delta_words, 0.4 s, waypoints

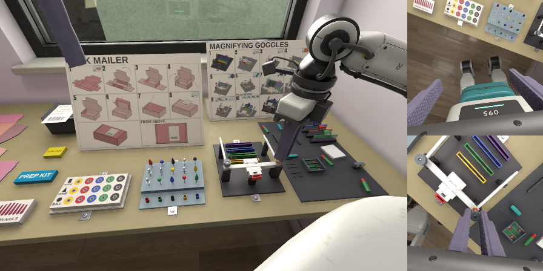R 199 322 314, 0 100 0, 74 0 68, 17. L -151 31 96, 0 100 0, 84 0 55, 128. Base. Head -33 40. Camera 417, 0 64 77, 100 0 0

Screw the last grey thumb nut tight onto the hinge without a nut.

R left 1 down 3 away 1 tipaway 0 close 17 L right 0 B500500500 E500500
